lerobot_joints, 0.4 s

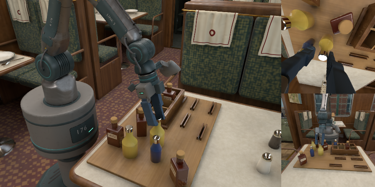R joints -6 17 120 -2 25 4, 548 55 130, 31 2 -95, -7 100 0, 39. Torso joints 49. Base. Camera 901 -526 619, -52 69 -50, 80 60 -1
{"j1.pos": -6.4, "j2.pos": 16.7, "j3.pos": 119.8, "j4.pos": -1.6, "j5.pos": 25.3, "j6.pos": 3.6, "grip.pos": 43, "t1.pos": 48.6, "forward.pos": 0.0, "left.pos": 0.0, "turn_left.pos": 0.0}

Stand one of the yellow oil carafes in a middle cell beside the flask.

{"j1.pos": -6.3, "j2.pos": 17.1, "j3.pos": 119.8, "j4.pos": -1.5, "j5.pos": 25.0, "j6.pos": 3.3, "grip.pos": 20, "t1.pos": 48.7, "forward.pos": 0.0, "left.pos": 0.3, "turn_left.pos": 0.0}
